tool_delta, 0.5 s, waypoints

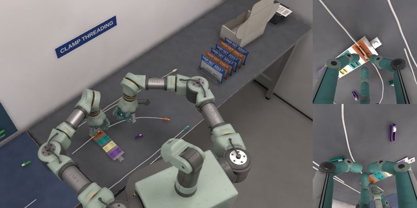R -128 1305 866, -17 98 -13, -33 -18 -93, 13, tips 0 -14 132, 13 8 133, -13 7 133. L -253 1321 818, 1 100 1, -60 0 80, 25, tips 0 20 147, 19 -10 148, -18 -10 147. Base. Camera 1368, 1 81 59, 100 -2 0

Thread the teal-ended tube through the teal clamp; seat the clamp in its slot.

R602600507516506498499t500500500i499500500m500500500 L424518491501500611499t500500500i498501499m500500500 B500499500
